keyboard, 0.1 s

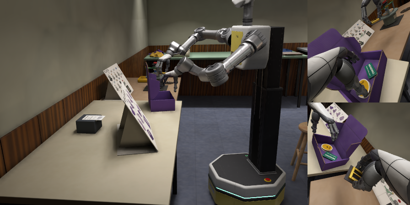R 61 403 2276, -13 98 -12, -77 -18 -62, 39, tips 14 21 134, 25 76 136, 6 76 135, -11 76 131. L 95 462 1985, -16 98 13, 75 20 -64, 98, tips 9 6 134, 25 -108 135, 7 -108 136, -11 -108 131. Base. Camera 1385, -1 28 96, 100 3 0

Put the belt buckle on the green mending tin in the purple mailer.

R> d6 f5 s14 i1 q1 x15 L> d6 f4 s21 i1 j1
